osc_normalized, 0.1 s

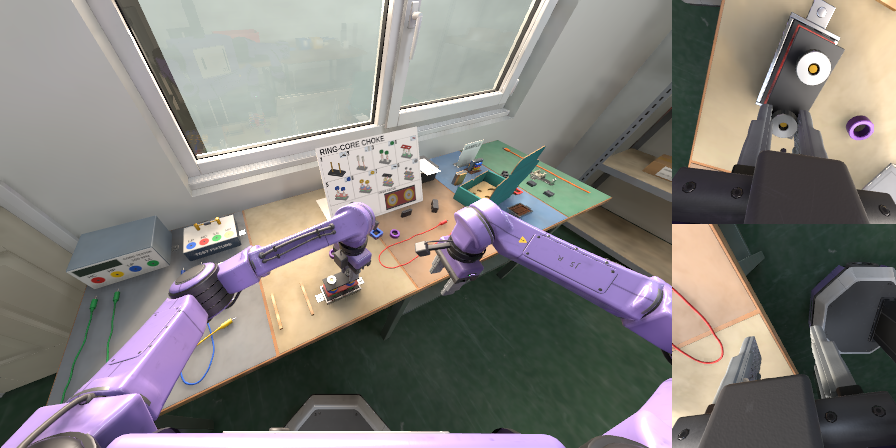R 413 -268 883, 0 0 -100, -98 -18 0, 51. L 464 -40 834, 0 0 -100, 79 61 0, 24. Base. Head 0 47. Camera 130 0 1394, 68 0 -73, 0 -100 0

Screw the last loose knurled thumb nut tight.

[0.000, 0.000, 0.000, 0.000, 0.000, 0.000, -0.08, 0.000, 0.000, 0.000, 0.001, -0.001, -0.006, 0.16, 0.000, 0.000, 0.000, 0.000, 0.000]
